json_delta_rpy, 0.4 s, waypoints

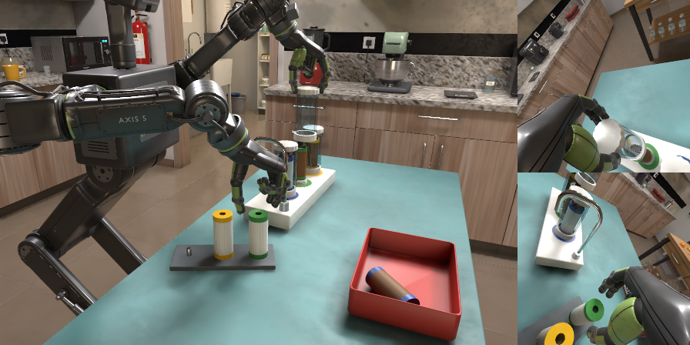R 489 -300 123, -1 0 -100, 67 74 -1, 53, tips 15 13 124, 24 81 125, 6 81 125, -10 40 66, -22 39 59. L 517 26 293, -1 0 -100, -81 -58 1, 50, tips 16 -14 125, 24 -79 125, 7 -79 125, -10 -43 56, -22 -42 51. Base. Camera 684 -932 432, -27 90 -35, 96 29 1

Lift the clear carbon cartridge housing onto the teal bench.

{"right": {"position": {"x": 1.4, "y": 0.6, "z": -0.6}, "rotation": {"roll": 0.0, "pitch": 0.1, "yaw": 0.0}, "grip": 0.56, "thumb": {"thumb_x": 0.1, "thumb_y": -0.3, "thumb_z": 0.0}, "index": {"index_x": 0.0, "index_y": 0.2, "index_z": 0.0}, "middle": {"middle_x": 0.0, "middle_y": 0.1, "middle_z": 0.0}, "ring": {"ring_x": 0.0, "ring_y": 0.0, "ring_z": -0.3}, "little": {"little_x": 0.6, "little_y": -0.2, "little_z": -0.7}}, "left": {"position": {"x": 73.3, "y": 3.2, "z": -51.4}, "rotation": {"roll": 0.1, "pitch": -0.2, "yaw": -17.9}, "grip": 0.38, "thumb": {"thumb_x": 1.4, "thumb_y": -21.5, "thumb_z": -3.4}, "index": {"index_x": -1.5, "index_y": 11.8, "index_z": -1.6}, "middle": {"middle_x": -0.2, "middle_y": 11.8, "middle_z": -3.1}, "ring": {"ring_x": -0.4, "ring_y": 0.6, "ring_z": -0.2}, "little": {"little_x": 0.7, "little_y": 0.8, "little_z": 0.5}}, "base": {"forward": -0.2, "left": 0.0, "turn_left": 0.0}}
